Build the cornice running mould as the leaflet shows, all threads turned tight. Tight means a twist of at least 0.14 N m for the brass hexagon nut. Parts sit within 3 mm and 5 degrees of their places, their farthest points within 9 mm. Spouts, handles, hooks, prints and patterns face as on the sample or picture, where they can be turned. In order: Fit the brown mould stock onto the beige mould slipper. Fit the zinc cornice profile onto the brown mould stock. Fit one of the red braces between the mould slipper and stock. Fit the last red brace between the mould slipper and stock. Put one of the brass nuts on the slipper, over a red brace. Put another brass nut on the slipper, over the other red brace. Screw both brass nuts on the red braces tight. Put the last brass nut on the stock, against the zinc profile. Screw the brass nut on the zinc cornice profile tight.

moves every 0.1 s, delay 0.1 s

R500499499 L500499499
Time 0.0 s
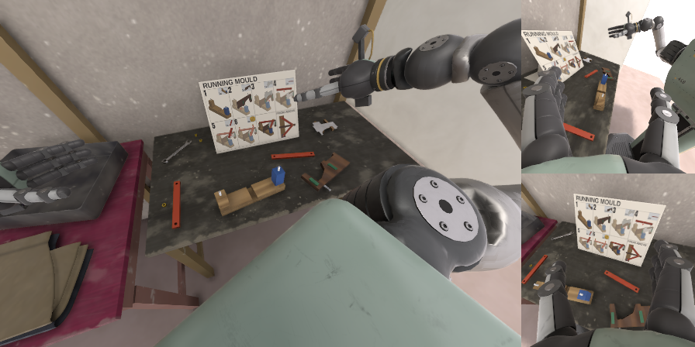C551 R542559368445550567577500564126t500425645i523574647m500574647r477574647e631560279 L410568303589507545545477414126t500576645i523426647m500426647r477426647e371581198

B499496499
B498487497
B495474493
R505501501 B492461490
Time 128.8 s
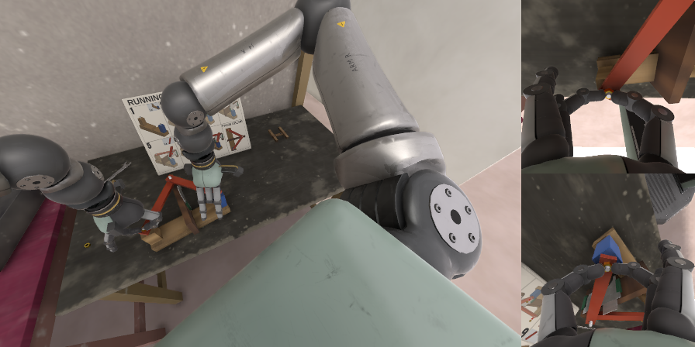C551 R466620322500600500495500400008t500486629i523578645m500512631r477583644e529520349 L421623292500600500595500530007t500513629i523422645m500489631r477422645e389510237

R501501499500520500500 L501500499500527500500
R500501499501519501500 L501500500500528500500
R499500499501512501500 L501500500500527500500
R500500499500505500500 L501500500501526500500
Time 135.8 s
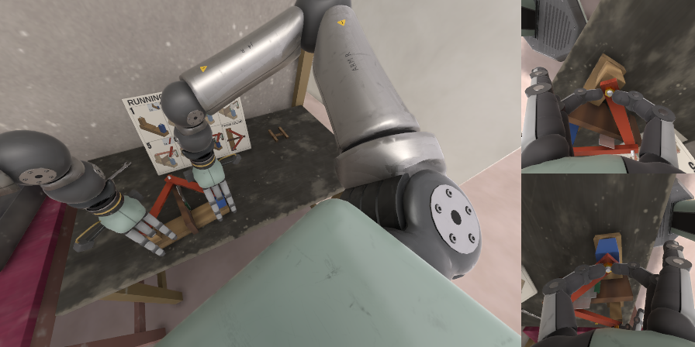C551 R466620323500600500551500414007t500488629i523582644m500512631r477588640e529519349 L421623293501600500413501549012t500515629i523411640m500485632r477416643e383522236

Ri500501499m500462459
hold
Ri500502499 Lm500539456
Ri500499500
hold
Ri500500499
Ri500499500
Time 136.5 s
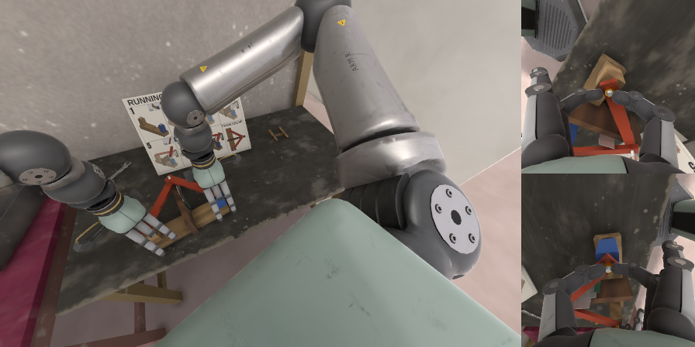C551 R466620323500600500551500414007t500488629i523582643m500512631r477588640e529519349 L421623293501600500413501549012t500515629i523411640m500485632r477416643e383522236

Ri500497501
Ri500495502
Lt500475479
hold
hold
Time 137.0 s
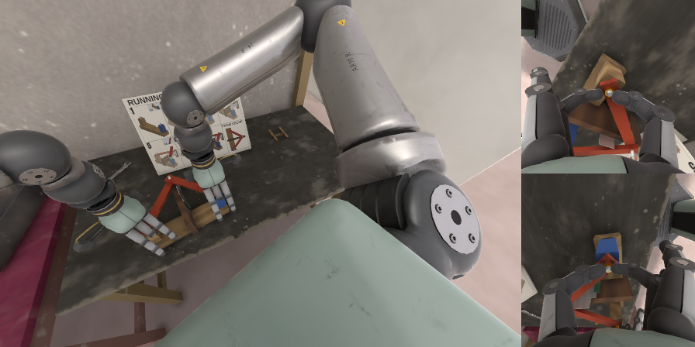C551 R466620323500600500551500414007t500487629i523578645m500512631r477588640e529519349 L421623293501600500413501549012t500515629i523411640m500486632r477416643e383522236

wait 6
Lm500539455
hold
Lt500477482m500538461
Lt500488493m500522485r500498499
L501500499t500501500m500501500r500499500
L501500499500502501500m500499500
L501500498500504501500t500501500
L500500498500506500500t500501500m500498500r500501500
L500499498500508500500t500502500i500498498m500498500r500497498
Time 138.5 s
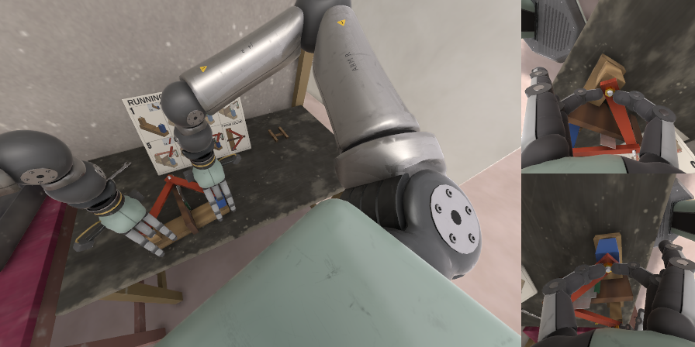C551 R466620323500600500551500414007t500487629i523578645m500512631r477588640e529519349 L421623293500600500414500551014t500516629i523411640m500485633r477415643e383522236

L500499498500512500500t500504500m500497500r500498499
L501500499500516500500t500504500r500496498
L501500499500525500500
L500499499500535501500t500501500i500495497m500500499r500494496
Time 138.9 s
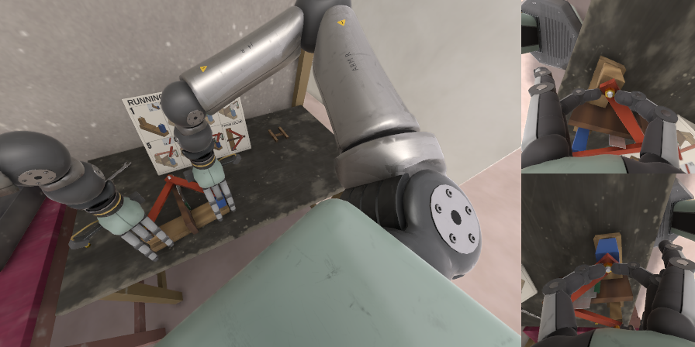C551 R466620323500600500551500414007t500487629i523578645m500512631r477588640e529519349 L421623293500600500427500569020t500519629i523413642m500482633r477412641e383521236

L500499499500539501500t500499500m500500499r500494496e504492501
Rt500524480m500463458 L500499499500538500500
L501499499500527500500i500494496
L501499499500511500500i500494496r500497498
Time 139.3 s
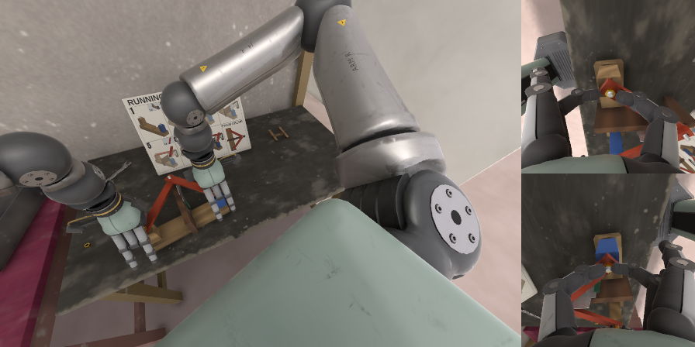C551 R466620323500600500551500414007t500487629i523578645m500512631r477588640e529519349 L421623292500600500474500596020t500519629i523410639m500482632r477407637e384518236

Li500492493m500501499r500494495
Li500492493r500495496
L500499499501500500500r500493494
L499499500501506500500r500493494
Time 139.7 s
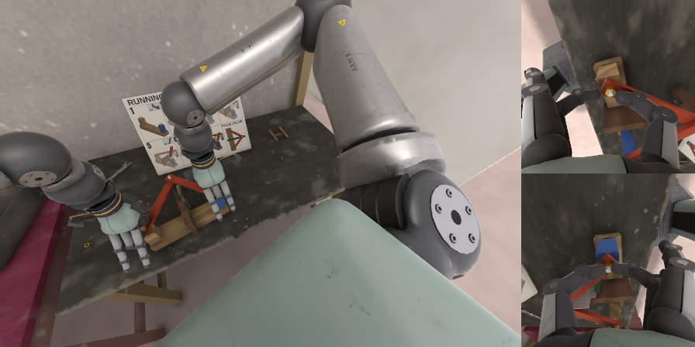C551 R466620323500600500551500414007t500487629i523578645m500512631r477588640e529519349 L421623292500600500478500598019t500519629i523405635m500483631r477404635e384518236

L497498500500513500500t500499500i500494495r500496497
L497498500500511500500i500494495r500496496
L499499500500505500500i500494495r500498498
hold
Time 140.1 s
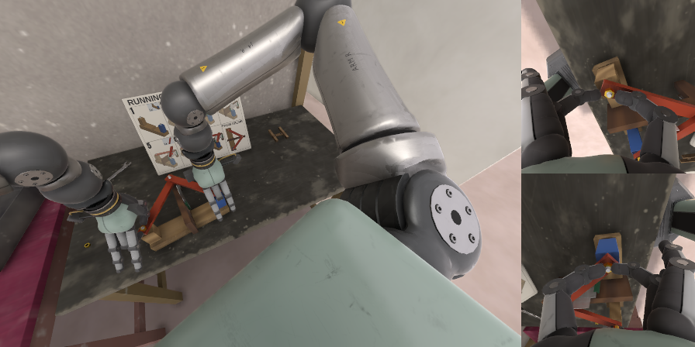C551 R466620323500600500551500414007t500487629i523578645m500512631r477588640e529519349 L420622293500600500492500600018t500518629i523400632m500483631r477399631e384518235

L501499499
Lm500501500
R501500499 L501499499500501500500t500496500m500505500
L501499499500503500500
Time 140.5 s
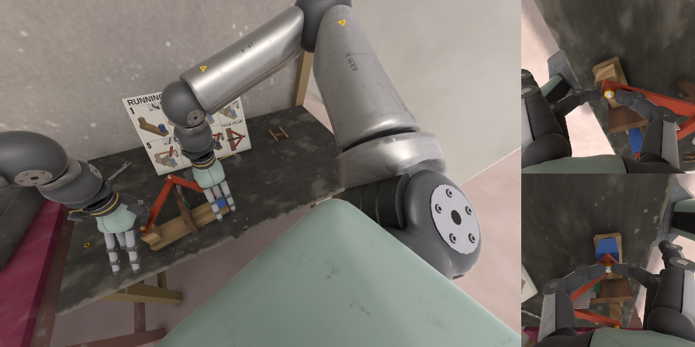C551 R466620323500600500551500414007t500487629i523578645m500512631r477588640e529519349 L420622293500600500493500600016t500518629i523398629m500484631r477398629e384518235

L501500499500505500500t500496500m500505500
L501501499500505500500t500496500m500505500
R501501499500501500500 L501501499500509500500t500501500m500505500e503496502
R501501499500503500500 L501501499500514500500t500500499m500503498
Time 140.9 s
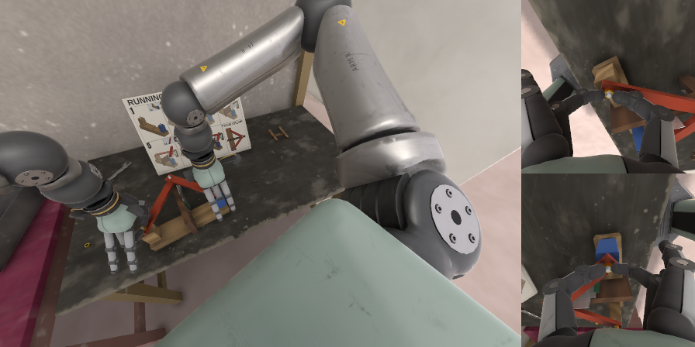C551 R466620323500600500550500414007t500487629i523578645m500512631r477588640e529519349 L420622293500600500500500600009t500514629i523398629m500488631r477398629e385518236

R501500499500506500500 L501501498500520501500t500498498i500501501m500505496r500502501
R501500499500509500500 L500501499500525500500t500496498i500502501m500506497r500503503
R501501499500510500500 L500500499500527500500i500502502m500505498r500503503
R500501499500510500500 L500500499500525500500r500503502
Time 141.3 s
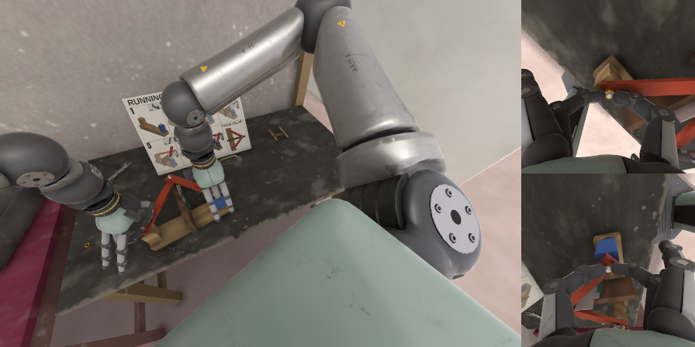C551 R466620323500600500542500409007t500487629i523578645m500512631r477588640e529519349 L420623293500600500531500595008t500515628i523399631m500489630r477399631e386516236

R500500499500507500500 L501500499500517500500i500503502m500506497r500502501
Li500502502m500507496
Lt500495498m500508495r500502501
Li500503502m500509495r500502502
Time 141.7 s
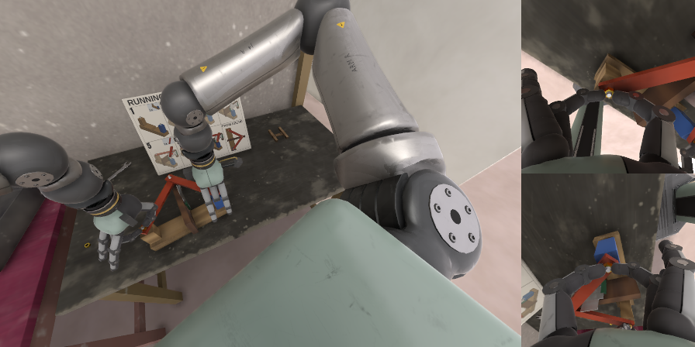C551 R466620323500600500535500406007t500487629i523578645m500512631r477588640e529520349 L420622293500600500549500587008t500515628i523401633m500489631r477403633e386515236

Lt500494498i500501501m500510495
L500501499t500494497m500511494r500502502
Li500502501m500512493
Rm500463457 L500502499500503500500t500493497i500501500m500513493
L500502499500508500500
L500502499500514500500t500492496i500502501m500514492r500502501
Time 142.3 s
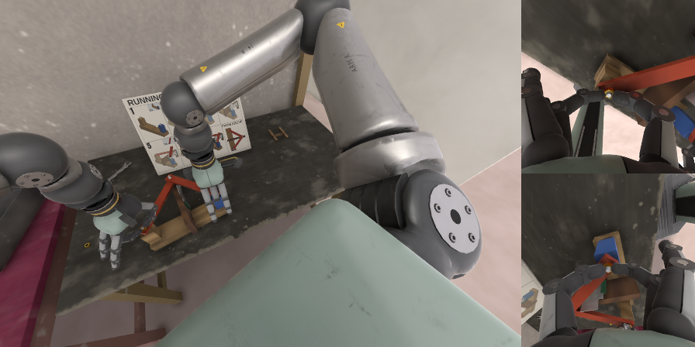C551 R466620323500600500535500407007t500487629i523578645m500512631r477588640e528520349 L420623293500600500554500584008t500515628i523404634m500489631r477405635e386514236

L500502499500518500500
L500502499500514500500t500491496m500516491r500502501
Lt500491495i500502502m500516490r500501501
Lt500490495i500502502m500517489
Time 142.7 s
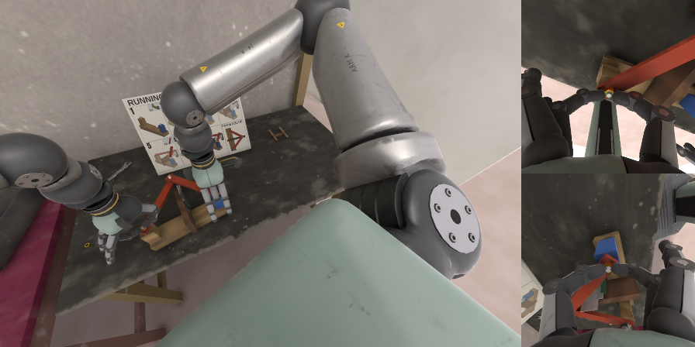C551 R466620323500600500535500407007t500487629i523578645m500512631r477588640e528520349 L420623293500600500569500573008t500515628i523406636m500489631r477407636e387514236

hold
Li500502501m500519488r500501501
L501502499500502501500t500489494i500502501r500502501
L501502499500504501500m500520487
L500502499500508500500
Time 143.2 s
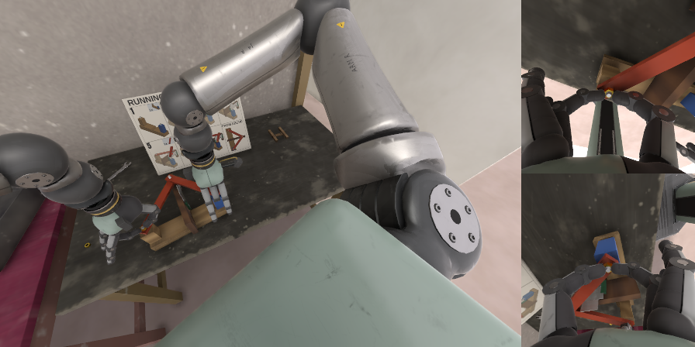C551 R466620323500600500535500406007t500487629i523578645m500512631r477588640e529520349 L420623293499600500570500571008t500514628i523409638m500489631r477409638e387514236

L500502499500514500500t500488493i500501501m500521485e503497502
L500502499500519500500
L501502499500522500500t500487492m500523484r500501501
L501502499500517500500
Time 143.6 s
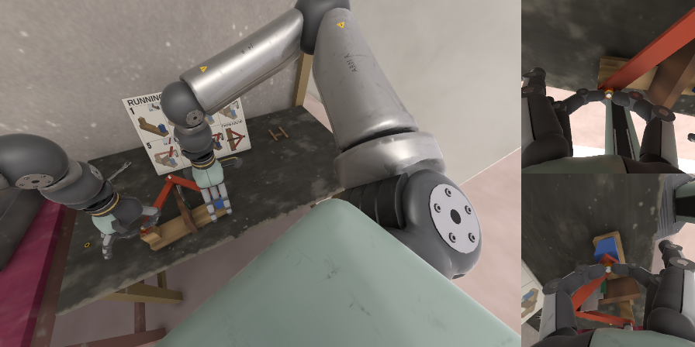C551 R466620323500600500535500406007t500487629i523578645m500512631r477588640e528520349 L420623293500600500584500554008t500514628i523409638m500489631r477409638e388512236

Lt500486492i500501501m500524483r500502501
hold
Lt500485491i500502501m500525481r500502501
Li500501500m500526481
L501502500500506500500t500484491m500527480
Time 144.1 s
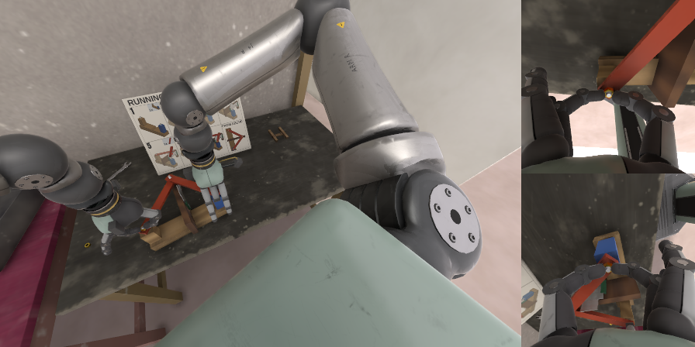C551 R466620323500600500535500406007t500487629i523578645m500512631r477588640e529520349 L420623293500600500589500545009t500514628i523411639m500488631r477412639e388511236

L501502500500513500500t500484490i500501500m500527479r500501501
L501502500500512500500
Lt500483489i500502501m500528477r500501501
L501502499500502500500
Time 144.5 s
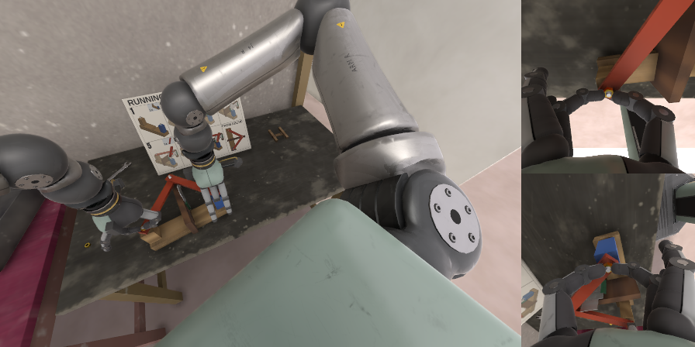C551 R466620323500600500535500406007t500487629i523578645m500512631r477588640e529520349 L420623293500600500595500533009t500514628i523413640m500488631r477412640e389511236

Lt500482488i500501501m500530476r500502501
Rt500522484m500464462 Lt500483489i500501501m500528478
Rt500511493m500479485 Lt500492496m500514492r500501500
Rt500499500m500499500 L501501499t500501500i500500499m500501500r500499499
R500499500m500501500 Li500499499m500499500r500498499
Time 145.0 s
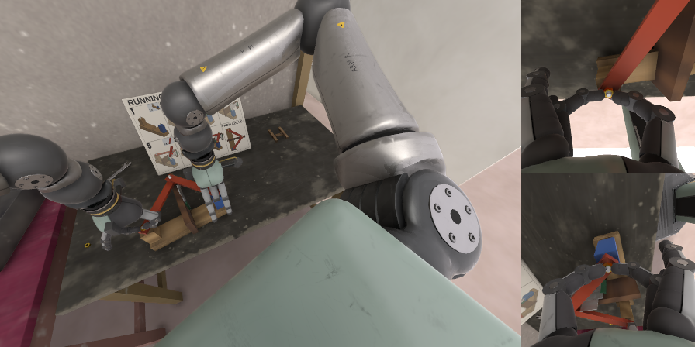C551 R466620323500600500535500406007t500487629i523578645m500511631r477588640e529520349 L420623293500600500595500532009t500515628i523414641m500488631r477415641e389511236

Rt500499500 L501500499t500501500i500499499
R500497500t500499500m500501500 L501498500t500502500m500499500
R501495499t500497500m500501500 L500495500t500503500m500498500
R501491499t500494500i500504498m500505499r500503498 L500491499t500505500i500497498m500493500r500498499
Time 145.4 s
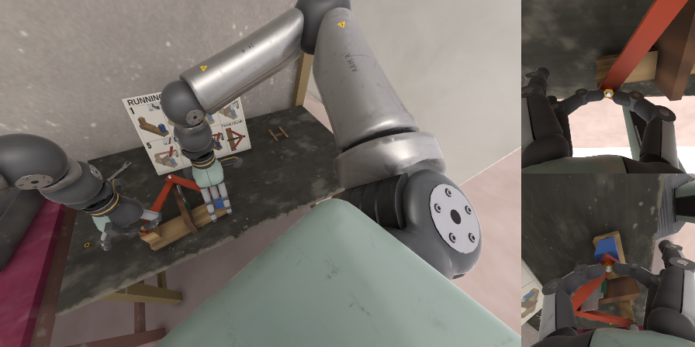C551 R466620323500600500535500406009t500486629i523578645m500513632r477588640e529520349 L420622293500600500595500531011t500515628i523413640m500487631r477412640e389511236

R501487498t500494500i500514492m500506499r500507495 L501487499i500492495m500494500r500492494
R501481498i500517491m500504499 L501481499t500502501i500488492m500496500r500489492
R501477499t500498500i500514491r500505496e505483493 L501477499i500489492r500489492
R499478501501500502500i500511492r500505496e508482493 L498478499499494500500i500492494
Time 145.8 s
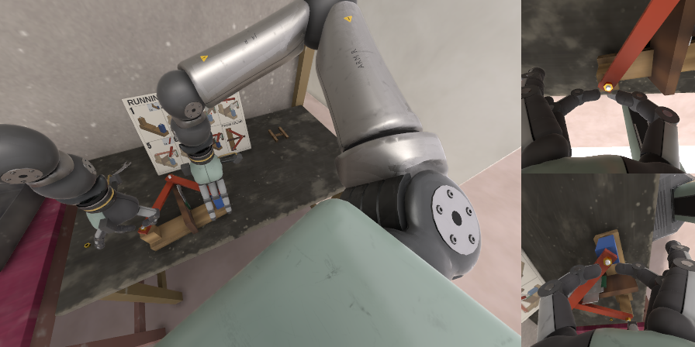C551 R466613323500600500535500406020t500481629i523593637m500518631r477594636e531515347 L420616293500600500595500532021t500520629i523405635m500481631r477405635e390506233

R498481502501501505500i500506495e513489497 L493482500499486500500i500495496r500495496
R495486504500501508500i500504497r500505496 L485491501499478501500
R492489508501500509500 L476501501498472501500e496505499
R489492511502500510500i500504496r500504497 L469510501498467501500i500499499r500499499e492511500
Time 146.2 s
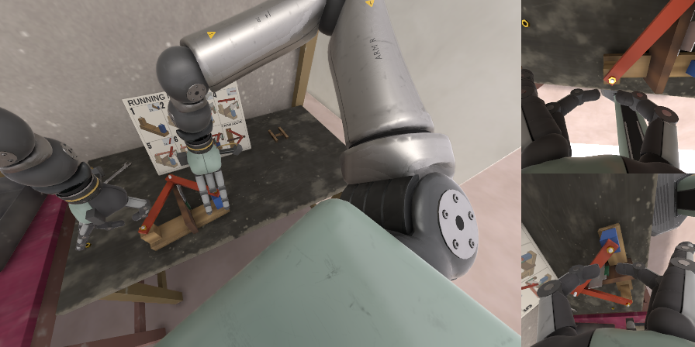C551 R465607324493600501534503406020t500480629i523597634m500518631r477596635e536512347 L416610293499600499587501549021t500520629i523399630m500481631r477399630e389505231

R487493512501500512500i500504496r500504496 L464516501499465501500e489517500
R486493514501501513500r500504496 L461520499500464501500e487520499
R484493516502501514500 L461521498500464502500
R483492516503500514500 L461521497500464502500
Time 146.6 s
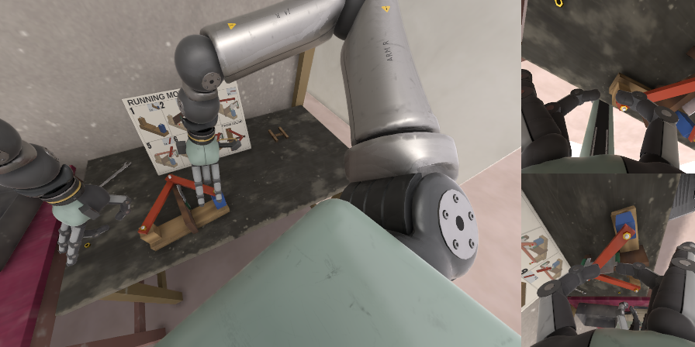C551 R459603330477597503532510406020t500480629i523598633m500518631r477600631e545514348 L401616294499600497552503586021t500520629i523398629m500481631r477398629e385511230

R484491517502501514500 L461523496501464502500
R484489517502501514500 L462523495501464501500e483532493
R485487517503500514500 L462523494501464501500
R487486515503500513500 L463522493501464501500
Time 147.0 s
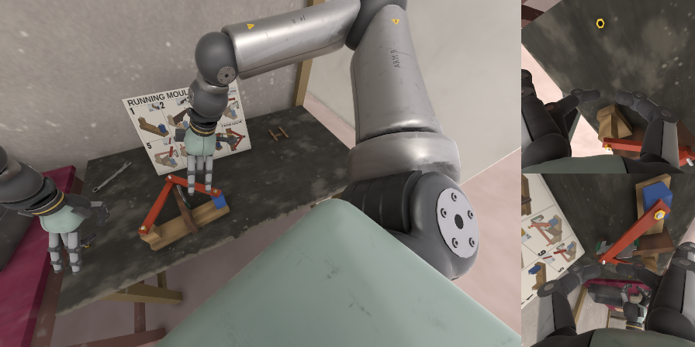C551 R450599339455589507528521406020t500480629i523598633m500518631r477602629e555521351 L382627292499600496493504600021t500520629i523398629m500481631r477398629e377525226

R489486513503501512500 L466521493502465501500
R491487510502501511500 L470521493502467501500
R493488508502500509500e511505500 L476519493502471501500
R495489507502500508500 L483517495502476500500
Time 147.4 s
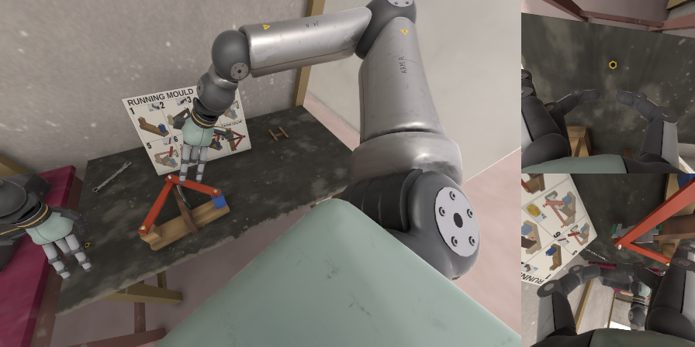C551 R445593345441580510522529407020t500480629i523598633m500518631r477602629e561524351 L368637290500600498445501583021t500520629i523398629m500481631r477398629e373534223

R497490505502500507500 L490515496502481500500
R499494502501500505500 L496511497501488500500
L499504499
hold
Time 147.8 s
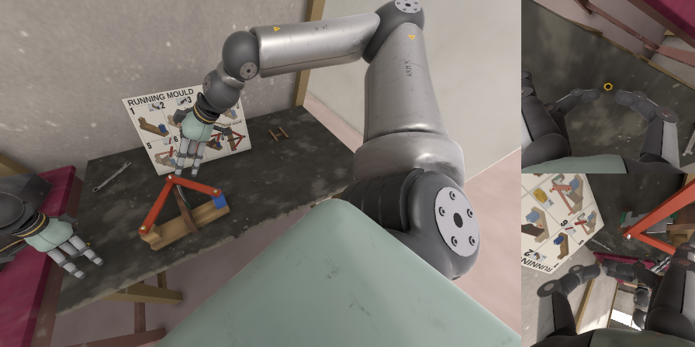C551 R444590347434574512520533408020t500480629i523598633m500518631r477602629e564526351 L364643289500600500426500568021t500520629i523398629m500481631r477398629e372538222

R501499499
Lt500499500m500501500
L501499499500502500500
L501500499500504500500
L501502499500506501500
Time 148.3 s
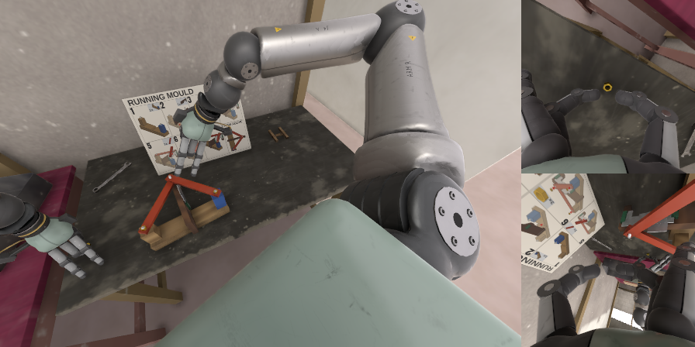C551 R444590347434574512520533408020t500480629i523598633m500518631r477602629e564526351 L364643289500600500428500569019t500519629i523398629m500482631r477398629e372538222

L501502498500508501500m500501500
L502502498500508500500
L501502499500507500500
L501505499500505500500
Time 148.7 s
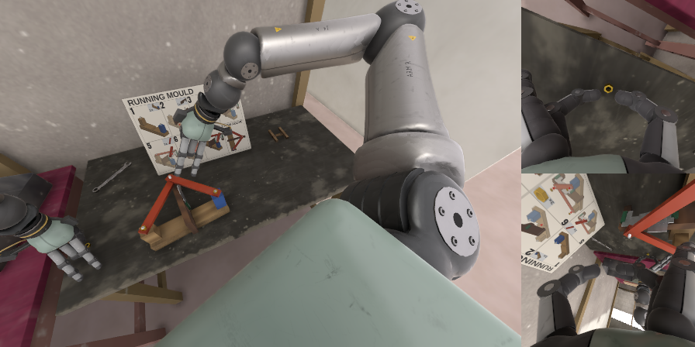C551 R444590347434574512520533408020t500480629i523598633m500518631r477602629e564526351 L364644289500600500435500576019t500519629i523398629m500483631r477398629e372538222

L501508499500503500500
L501509499500502500500
L501507499
L501504499
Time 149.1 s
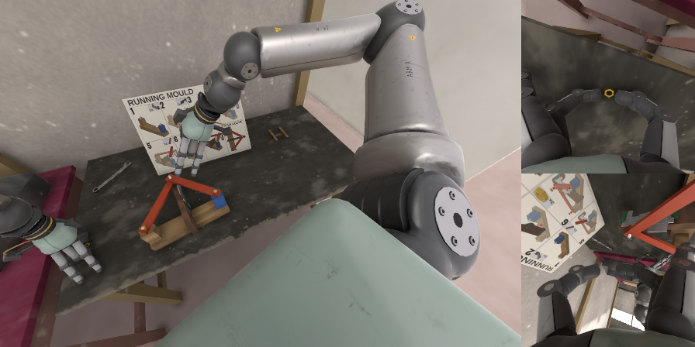C551 R444590347434574512520533408020t500480629i523598633m500518631r477602629e564526351 L365648289500600500439500579018t500519629i523398629m500483631r477398629e372540223

L501502499
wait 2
Lt500498500m500502500
Lt500496500m500505500
hold
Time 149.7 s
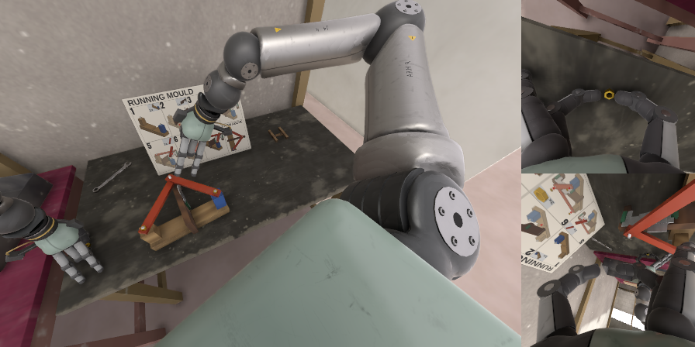C551 R444590347434574512520533408020t500480629i523598633m500518631r477602629e564526351 L364648289500600500439500579018t500518629i523398629m500483630r477398629e372540223

Lt500496500m500504500
Lt500497500m500503500
Lt500501500m500501500
Lt500499499i500502502m500504498r500503503
Lt500498498i500505504m500507497r500506505
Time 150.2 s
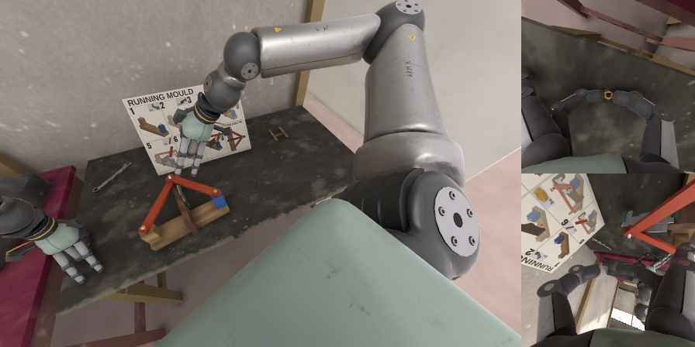C551 R444590347434574512520533408020t500480629i523598633m500518631r477602629e564526351 L365648289500600500439500579010t500515628i523398629m500488630r477398629e372540223

Lt500497498i500506505m500507497
Lt500496498i500506505m500507497r500506505
Lt500495498i500506505r500506505
Li500506505r500506505
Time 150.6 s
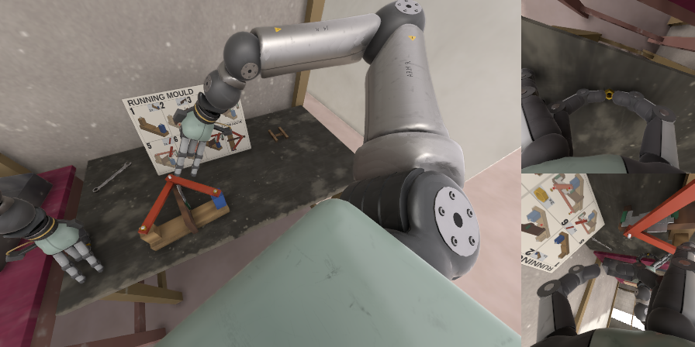C551 R444590347434574512520533408020t500480629i523598633m500518631r477602629e564526351 L365648289500600499439501579008t500515628i523400631m500489629r477400631e372540224

Li500506505r500506505
Rt500498500m500503500 Li500506505m500507497r500506505
R498500498498501500500t500494500m500506500 L500499499
R496500496496501501500t500491500m500509500 L500496499i500506505r500508506
R495500495496501501500t500489501m500511500 L500493500i500506505r500509506
